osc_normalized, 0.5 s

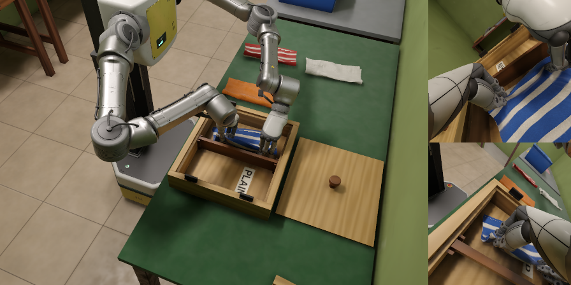R 475 -258 37, 0 -15 -99, 0 99 -15, 0, tips 17 43 135, 26 56 136, 6 55 136, -11 52 132. L 632 -257 37, 0 -14 -99, 0 99 -14, 0, tips 17 -39 135, 25 -53 135, 7 -54 137, -11 -51 132. Base. Camera 751 -1080 1064, -23 59 -77, 93 37 1

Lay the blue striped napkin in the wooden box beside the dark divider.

[0.002, -0.015, -0.029, 0.000, 0.000, 0.000, 1.00, 0.000, 0.000, 0.000, 0.000, 0.000, 0.000, 0.000, 0.000, 0.000, 0.000, 0.000, 0.000, -0.002, -0.016, -0.031, 0.000, 0.000, 0.000, 0.99, 0.000, 0.000, 0.000, 0.000, 0.000, 0.000, 0.000, 0.000, 0.000, 0.000, 0.000, 0.000, 0.000, 0.000, 0.000]
